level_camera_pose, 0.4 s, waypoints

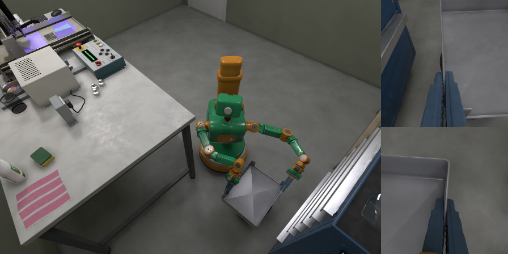R 143 1314 456, -31 84 -44, -73 9 68, 3. L 489 1294 460, -59 53 -61, -73 -3 68, 3. Camera 1663, -5 80 60, 100 7 0
R536828364469584456427509568003 L622823365441553439427497568003

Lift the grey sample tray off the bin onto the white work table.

R536804363474585453426514566000 L623799365442554439426496567000
